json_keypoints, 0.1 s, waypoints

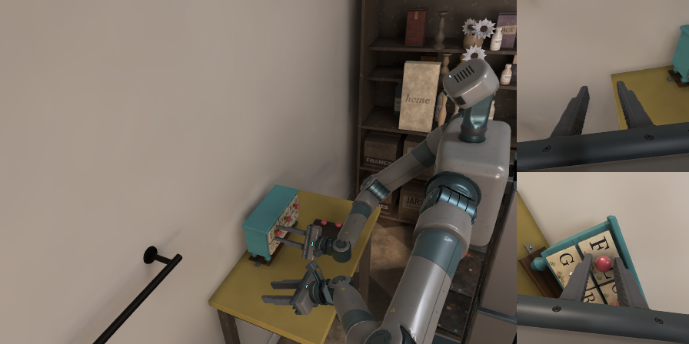R 658 94 148, 100 1 0, 0 -52 85, 37. L 512 429 230, 90 0 -43, 0 -100 0, 48. Base. Camera 54 1116 1199, 46 -71 -53, -87 -48 -11
{"right": {"points": [537.7, 93.0, 148.1, 657.6, 108.4, 124.1, 657.7, 79.0, 172.5]}, "left": {"points": [404.3, 429.1, 282.4, 512.4, 394.8, 230.3, 512.5, 463.0, 230.4]}, "base": [0.0, 0.0, 0.000]}

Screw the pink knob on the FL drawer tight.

{"right": {"points": [539.0, 92.8, 149.0, 658.9, 101.2, 121.8, 659.0, 85.6, 176.3]}, "left": {"points": [405.0, 428.4, 282.0, 513.0, 394.1, 229.9, 513.1, 462.3, 229.9]}, "base": [-0.4, -0.4, 0.001]}
